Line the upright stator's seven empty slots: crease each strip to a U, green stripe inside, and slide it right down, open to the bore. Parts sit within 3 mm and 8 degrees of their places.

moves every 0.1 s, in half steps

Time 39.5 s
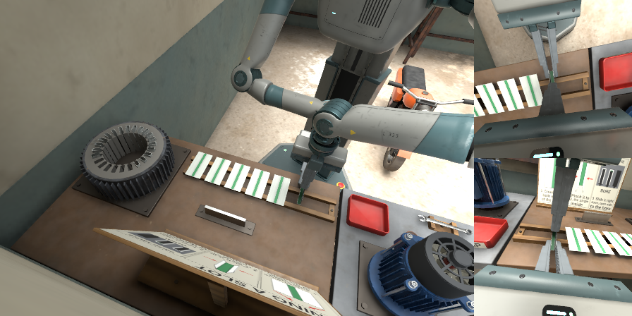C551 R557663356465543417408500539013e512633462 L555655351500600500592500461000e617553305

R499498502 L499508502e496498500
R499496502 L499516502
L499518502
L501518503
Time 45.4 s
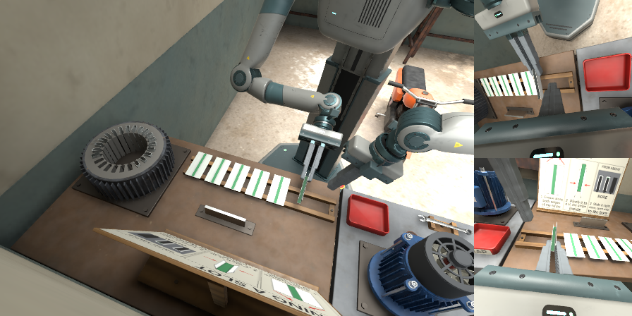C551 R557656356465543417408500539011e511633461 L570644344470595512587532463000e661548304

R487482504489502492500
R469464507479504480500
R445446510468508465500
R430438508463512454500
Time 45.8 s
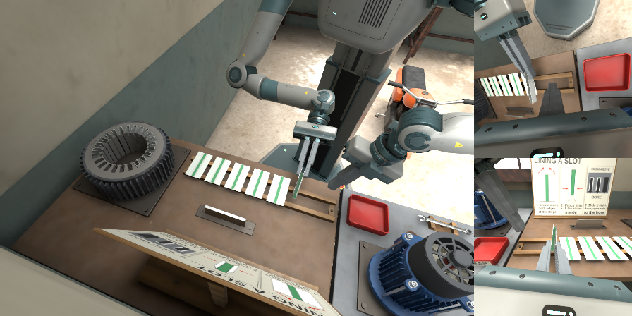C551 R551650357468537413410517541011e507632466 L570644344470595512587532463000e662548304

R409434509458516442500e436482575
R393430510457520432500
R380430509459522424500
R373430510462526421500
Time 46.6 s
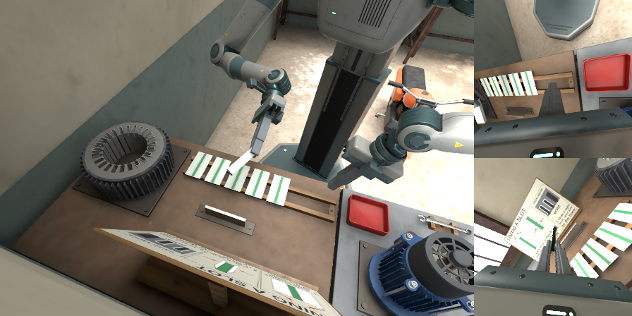C551 R511628359468527409474590536011e489625490 L570644344470595512587532463000e662548304

R360444508475534423500e465472532
R359446507477538423500
R356448508478540425500
R355452510478542425500
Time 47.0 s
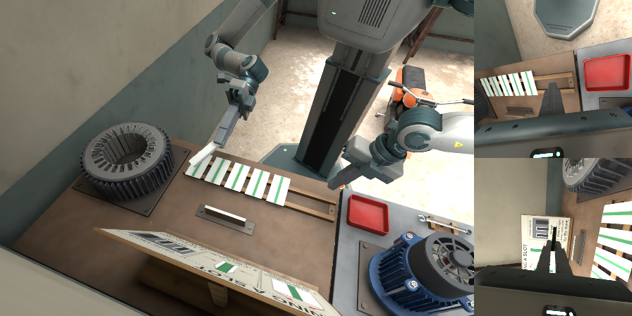C551 R486620360462532413524594524011e484620495 L570644344470595512587532463000e662548304

R353456509479544428500
R353460509480544431500
R352462506480548431500
R350468507481550433500
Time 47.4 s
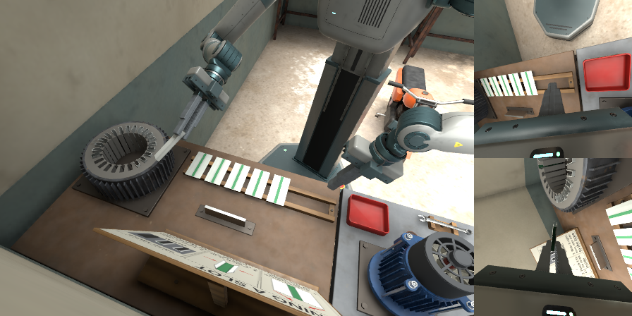C551 R461613361455540420564576502011e480617494 L570644344470595512587532463000e662548304

R350472507481552433500
R350478510482554436500
R350482510482558436500
R355488510482560436500
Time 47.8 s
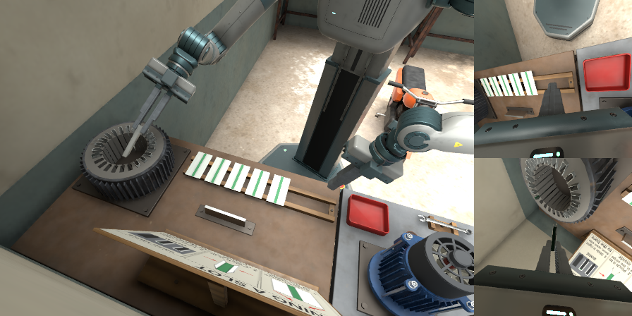C551 R435610361449551431584545471011e478615485 L570644344470595512587532463000e662548304

R358496512482562439500
R367504512484562444500
R384510509488560451500
R405516509488554458500
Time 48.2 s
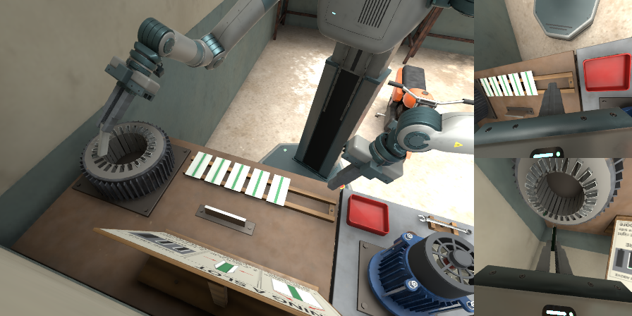C551 R413611363446563444578513439011e477612470 L570644344470595512587532463000e662548304

R434520506493546467500
R456524506495536475500
R478520504497522485500
R489516503
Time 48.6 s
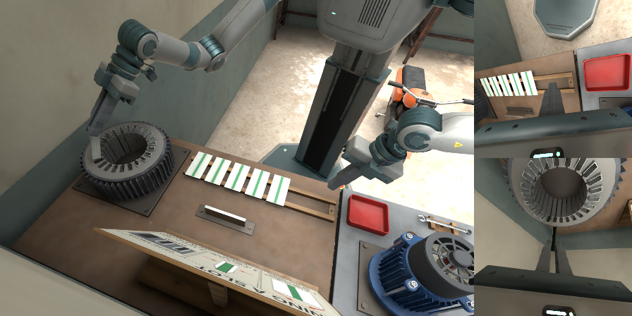C551 R405615363446569452565500424011e478609461 L570644344470595512587532463000e662548304

R496510503
R501508503
R501504503
hold
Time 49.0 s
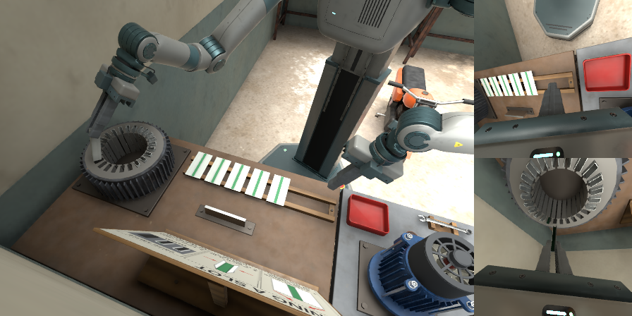C551 R405616363445569453565499424011e478610461 L570644344470595512587532463000e662548304

hold
R501508503502500501500
R501516503503502499500
R502518501504500497500
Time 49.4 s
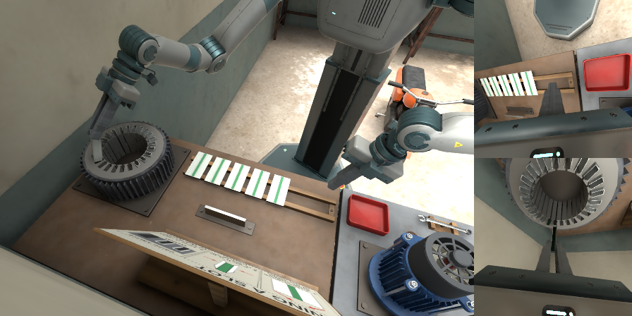C551 R405618363445570454565500424011e479610461 L570644344470595512587532463000e662548304

R500514500505500496500
R496510498508500493500
R493510496512500486500
R487510491517500480500
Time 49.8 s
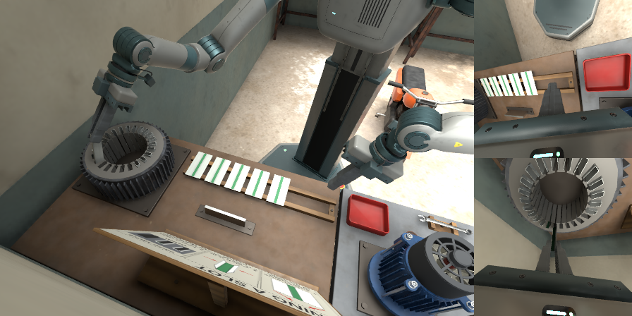C551 R404620362449575457565501424011e478608458 L570644344470595512587532463000e662548304

R481512485521500473500
R480522483524500472500
R482532484523500474500
R488544489516500482500
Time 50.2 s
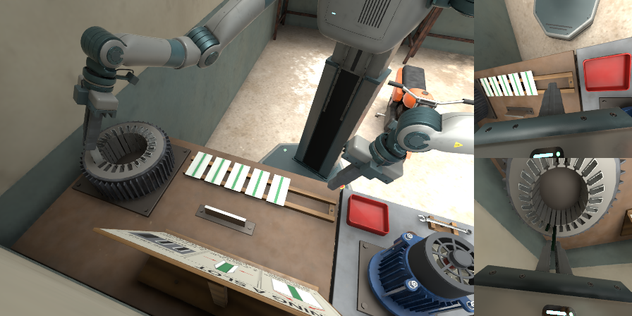C551 R400625359462587468565501424011e473596447 L570644344470595512587532463000e662548304

R493550496
R497554501
R499548502
R499536502496500503500
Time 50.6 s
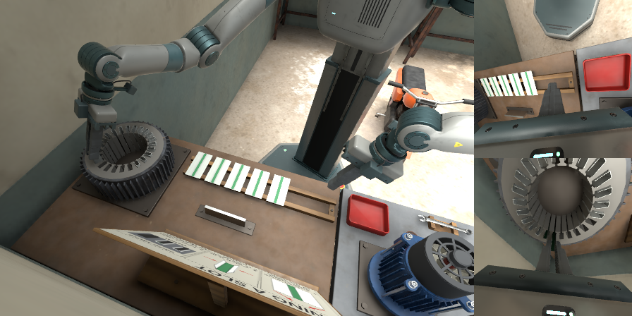C551 R399634359464589470565501424011e474595444 L570644344470595512587532463000e662548304

R501522503
R501512503498500504500
R501502503
R501498503499500502500
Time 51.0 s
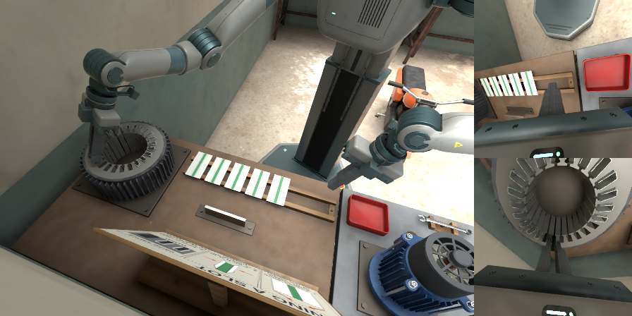C551 R399636358463588470565501424011e475597445 L570644344470595512587532463000e662548304

hold
hold
hold
R501498503500500500506
hold
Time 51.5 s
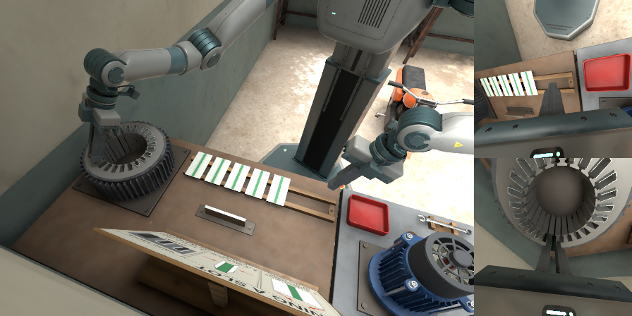C551 R399636359463588469565501424012e475597446 L570644344470595512587532463000e662548304

hold
hold
R501496503
R501492503
R501490503
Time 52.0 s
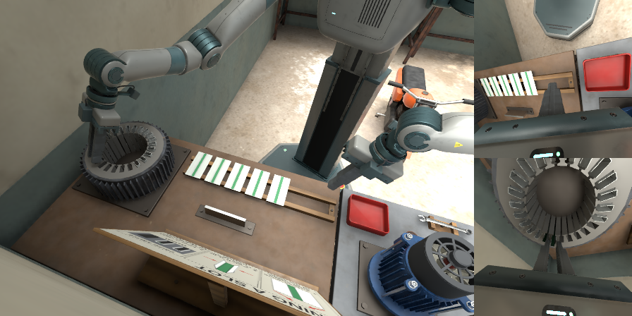C551 R399636359463588469565501424017e475597445 L570644344470595512587532463000e662548304

hold
hold
hold
R502484501
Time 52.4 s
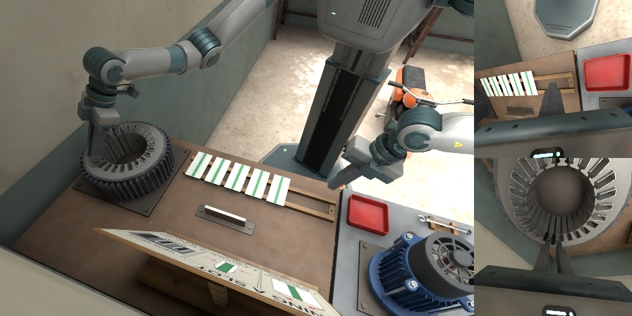C551 R399635359463588469565501424017e475597445 L570644344470595512587532463000e662548304

R502470501
R506456505
R511452513
R511462513
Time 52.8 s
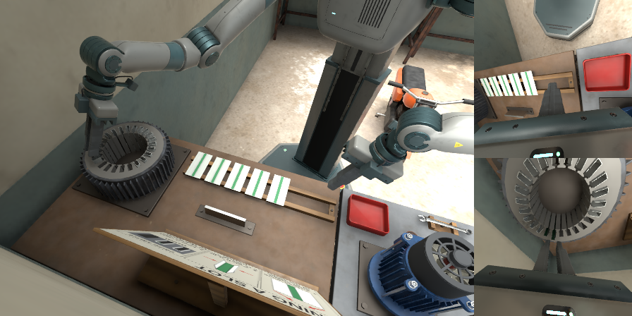C551 R400629359463588469565501424017e474596446 L570644344470595512587532463000e662548304

R511476510
hold
hold
hold
R501496503500500500483
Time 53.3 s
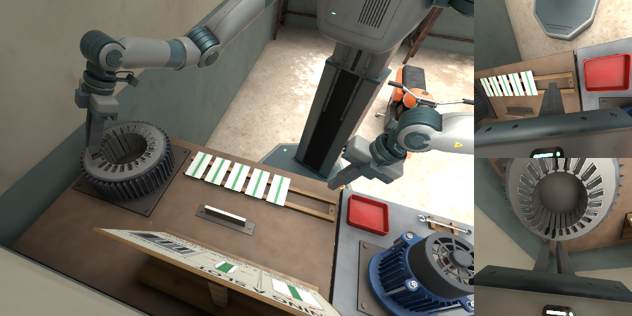C551 R401627360463588469565501424017e474596446 L570644344470595512587532463000e662548304

R501496503
hold
hold
R501500503
R501510503
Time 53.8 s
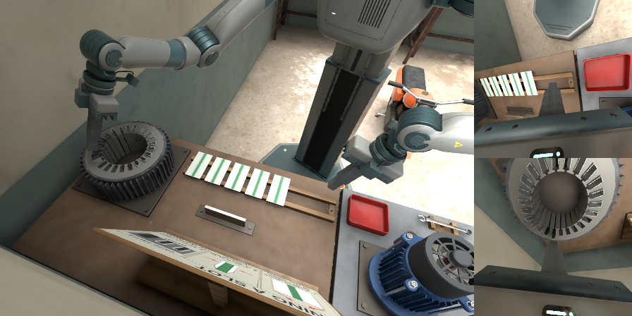C551 R401627360463588469565501424000e474596446 L570644344470595512587532463000e662548304

R503522504
R504532505
R504536505
R506538505e504512509
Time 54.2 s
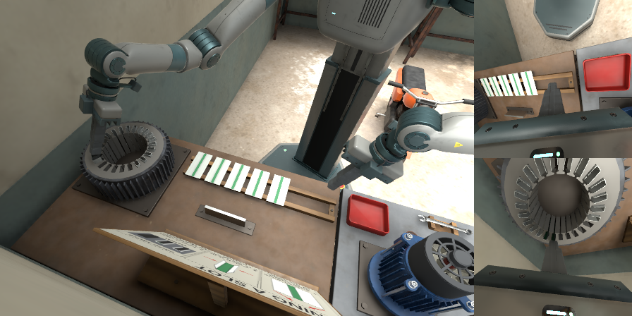C551 R402632360463588469565501424000e475598447 L570644344470595512587532463000e662548304

R506538505
R503528506
R503520504
R499510502
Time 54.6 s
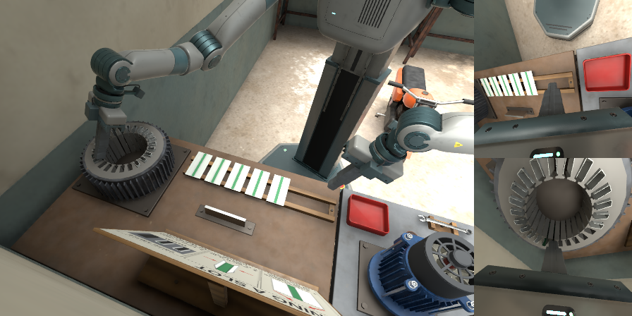C551 R402637361463588469565501424000e475600449 L570644344470595512587532463000e662548304

R496504498
hold
hold
hold
R496492498
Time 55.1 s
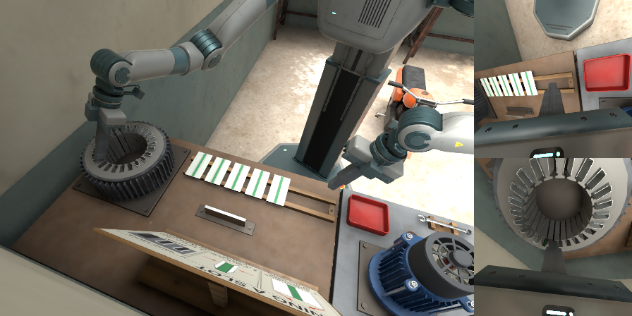C551 R402637361463588470565501424000e475600448 L570644344470595512587532463000e662548304

R498482499
R503466499499494506500
R514454503499486511500
R537446506500472518500
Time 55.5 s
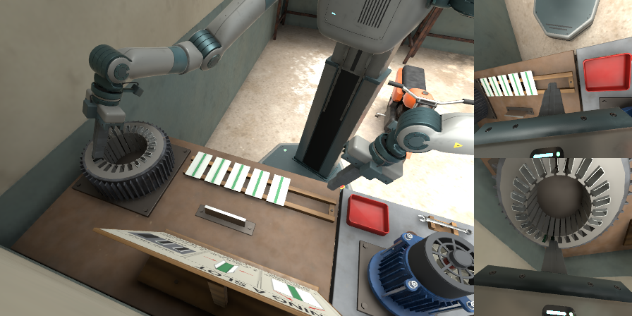C551 R402634360462587469566502425000e475600449 L570644344470595512587532463000e662548304

R562448510500458525500
R590460513503444533500
R612472516505434541500
R628484518507428547500
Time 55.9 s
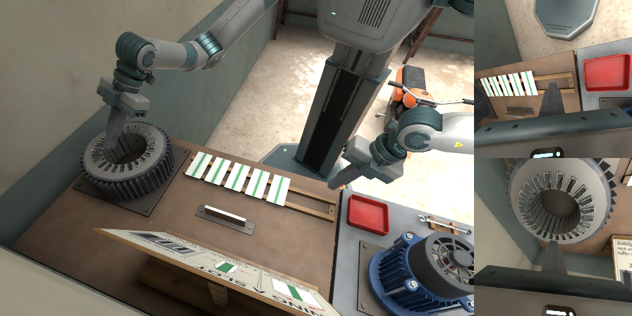C551 R415626362457580458584517448000e476607461 L570644344470595512587532463000e662548304

R638494521508424549500
R643502521509422552500
R645508522510422555510
R645512522511424557509
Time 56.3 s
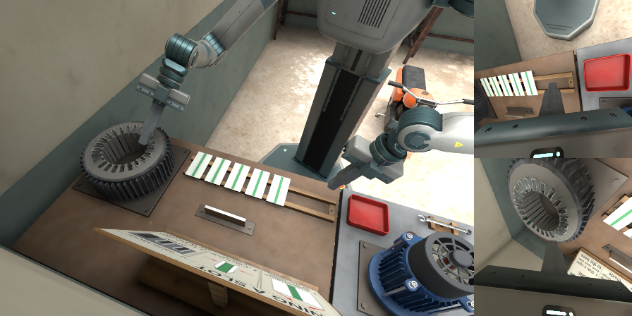C551 R436625365456571444589542483000e478614481 L570644344470595512587532463000e662548304

R645516522510424559515
R643518521511426560500
R643522521512428563507
R643524521510430566500
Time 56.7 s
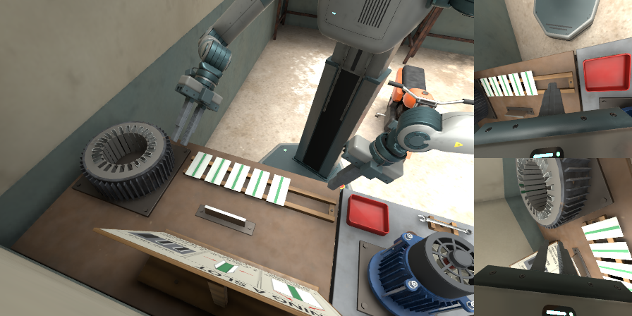C551 R463629369461559429563573526023e478615497 L570644344470595512587532463000e662548304

R644528519511432569507
R642530518510436571500
R641532515510438571508
R639534514511440574500
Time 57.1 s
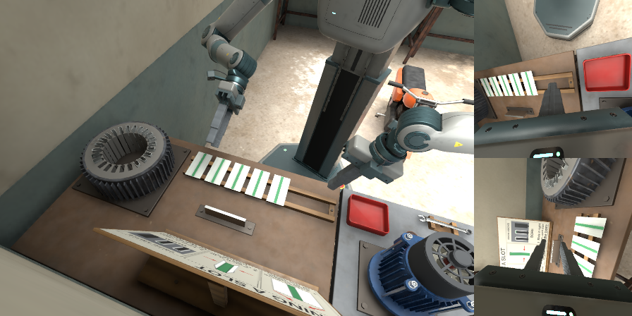C551 R487634372468549419514587547038e480616505 L570644344470595512587532463000e662548304

R638536513512444576508 L499498502500500500510
R637538511513446579500 L484500505499500497507
R637542506513450579509 L465500506498500495500
R634546503515452583500 L434502510497498489507
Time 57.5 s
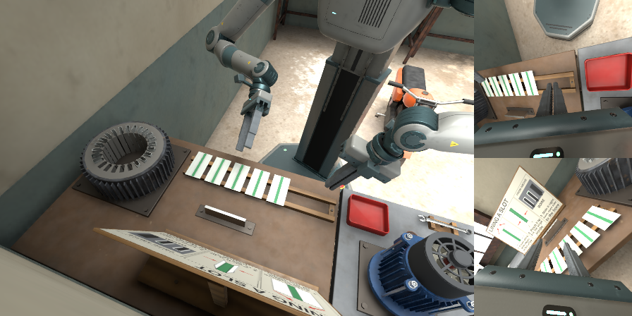C551 R510640373474542413459577549055e485620505 L568644344471595512587531463004e658548303

R629550500517456584505 L409506513494496486520
R621552493519460584500 L397512516492496480500
R612554489523466582500 L398520519491496477508e325504507
R595554482525474574500 L410526516490496477500
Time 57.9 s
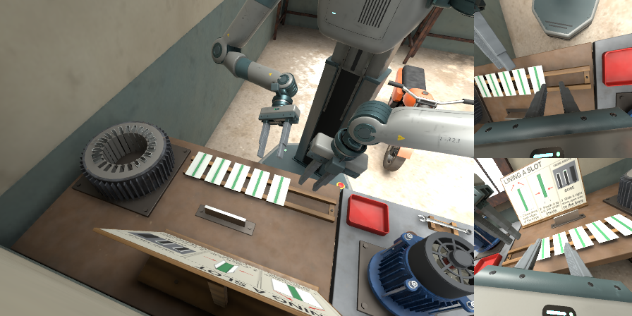C551 R531650372476539411418540540060e492626496 L552647346482598508591520464032e633549302

R575550478525480565500 L427532514490496477500
R550544474523486551500 L451536508489496478500
R529536475518490539500 L469538507492496480500
R511524479511496522500 L485532503492498485500
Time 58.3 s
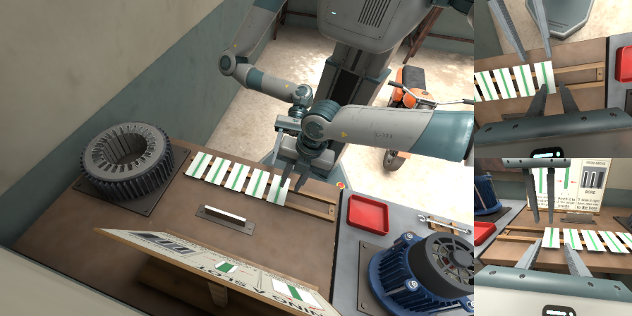C551 R541658368470541414406505535060e499631483 L541653348495600503594506465032e612551306

R501516485506498510500 L495524502495498488500
R497506489
R497504492
hold
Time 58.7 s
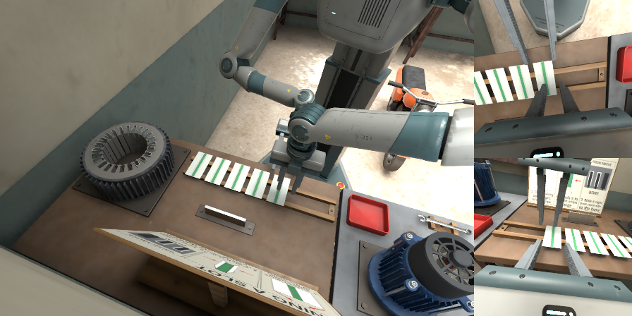C551 R541660366469542415406500534060e500631481 L541656348500600501594500466032e607553308

hold
hold
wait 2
R498506495 L510518523498500495500
R498514487 L518534543496500491500
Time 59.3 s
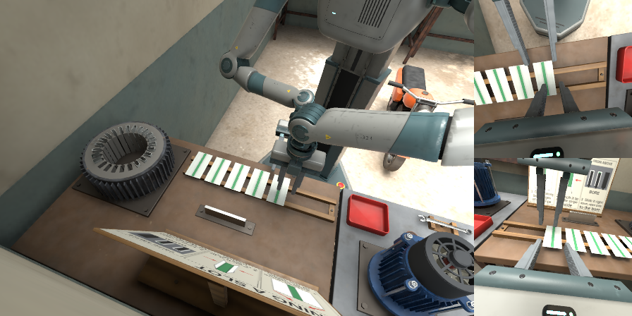C551 R541660365469542415406500534060e500631480 L541656348501600500594499466032e606553308

R495518479 L518542543496500491500e460528520
R493518478 L509536525
R494512481 L505526507
R496508487 L505520503
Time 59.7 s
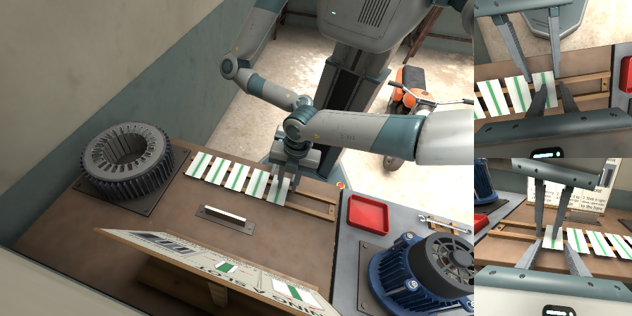C551 R540664361469542415406500534060e500631478 L543663353505600498594495466032e601557311

hold
hold
hold
R500498500500500500495
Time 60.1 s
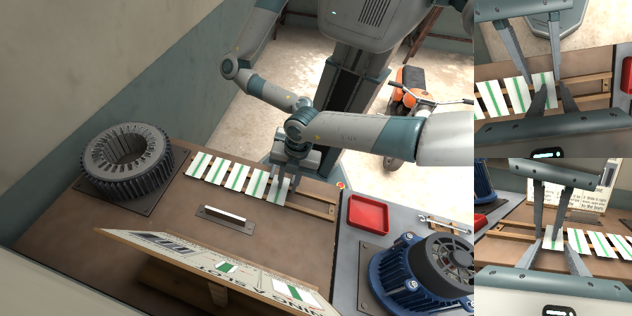C551 R540664360469542415406500534060e500631477 L543663353504600499594496466032e602558311

hold
R500498500500500500495
hold
hold
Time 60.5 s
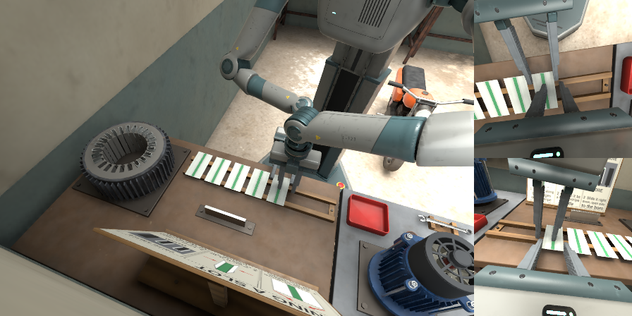C551 R540664360469542415406500534054e500631477 L543663353504600499594496466032e602558311

R500496500
R500492500500500500505
R500486500
R500484500
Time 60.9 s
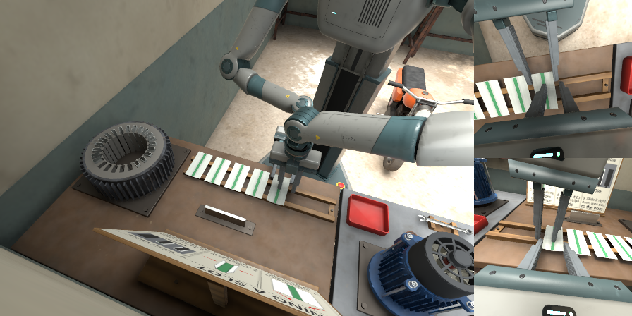C551 R540663360469542415406500534052e500631477 L543663353504600499594496466032e602558311

R500482500500500500505
R500482500500500500505e490494488
R500486500500500500505
R500492500500500500505 L504508500
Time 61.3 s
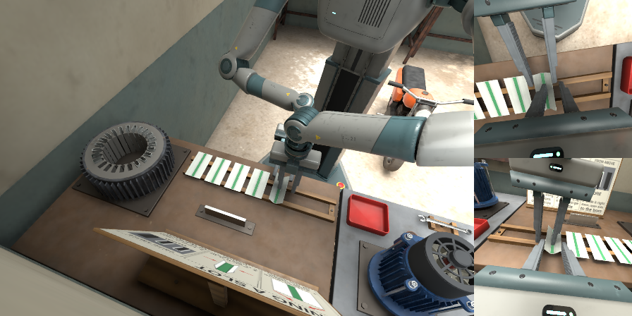C551 R539660360469542415406500534043e499630476 L543663353504600499594496466032e602558311

R501498503500500500506
hold
hold
hold
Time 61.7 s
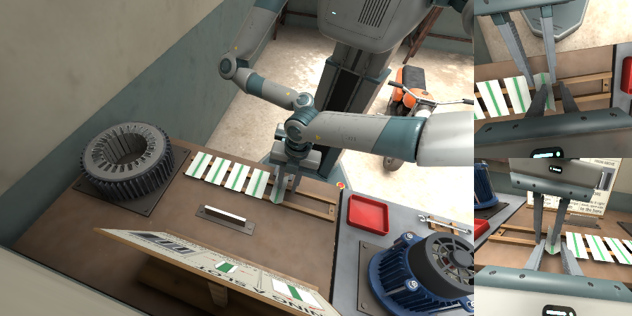C551 R540660360469542415406501534039e499630476 L543663353504600499594496466032e602558311

hold
L502498501500500500500
hold
hold
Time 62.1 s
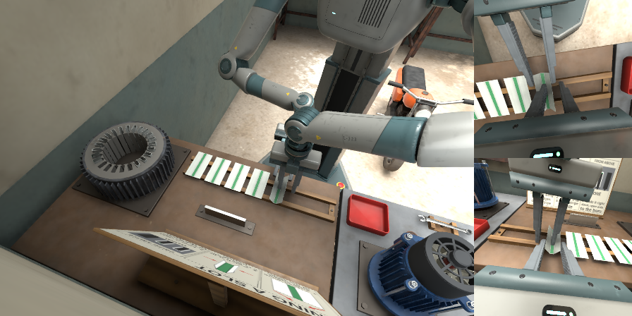C551 R539660360469542415406500534039e499630476 L543663353503600499594496466032e602558310

hold
hold
R502504501500500500503 L502504501499500497500
R502512501 L503508499
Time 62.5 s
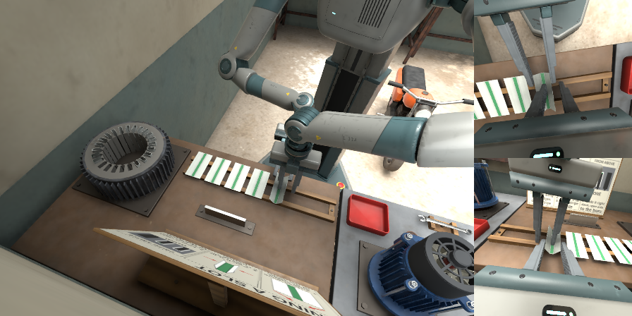C551 R539660360469542415406500534042e499630476 L543663353504600499594496466032e602558310

R502520501 L503506499499500497500
R502522501 L502504501499500497500
R503516499 L502492501
L500478500
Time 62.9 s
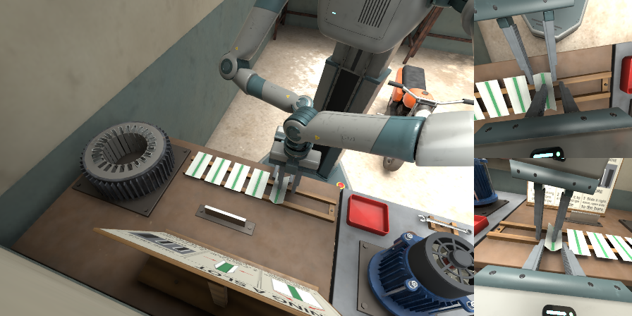C551 R540663360470542414406501534042e500630477 L543663353505600499594495466032e602558311

L500462500
R499498502500500500492 L496454503500500500492
R501498503 L487458507502500505500
R501498503499500502492 L474468511503500511492
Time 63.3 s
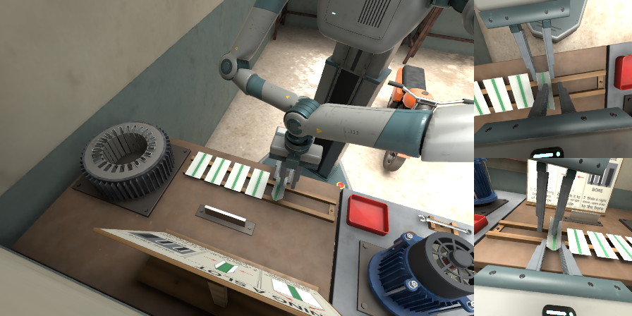C551 R539664360470542415406501534034e500630477 L542657353504600499594495466024e602554310

R502496501499500502492 L469482511
R502494501 L474492511502500505493
R500494500500500500500 L484498510
R499496502500500500492 L493498505500500500497
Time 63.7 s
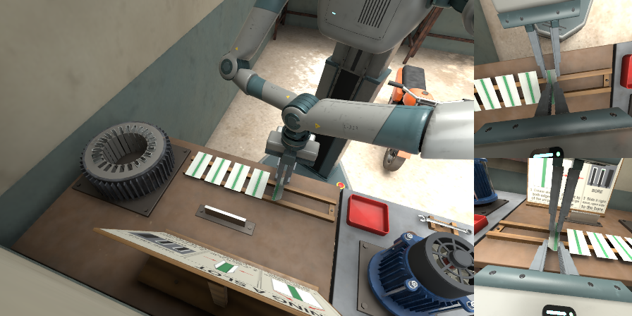C551 R540663360469542415406500534026e500631476 L538655355500600500594500466008e601554310

hold
R501498503500500500494
hold
L499500502
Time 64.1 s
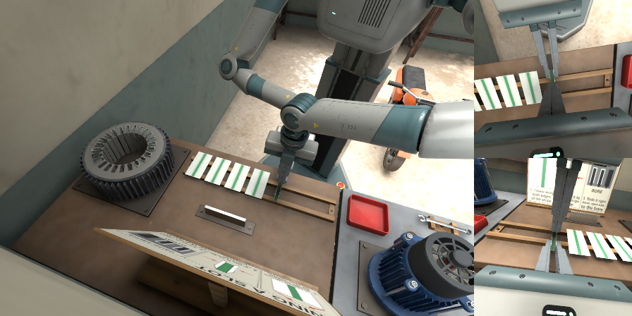C551 R539663360469542415406500534012e499630477 L537655355501600500594499466000e601554310

Le495496502
hold
hold
hold
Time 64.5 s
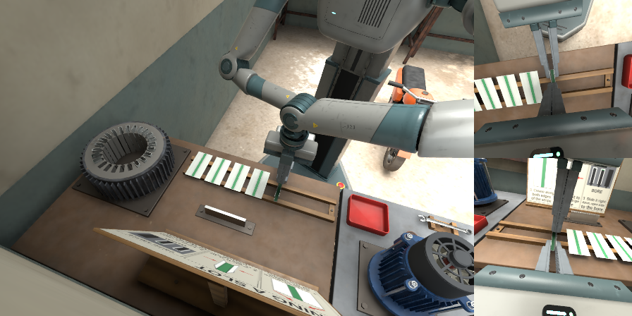C551 R539663360469542415406500534012e500630477 L537655355501600500594499466000e600553311

R502498501 L502506501
R502496501 L504514502
L504518502
L504516502
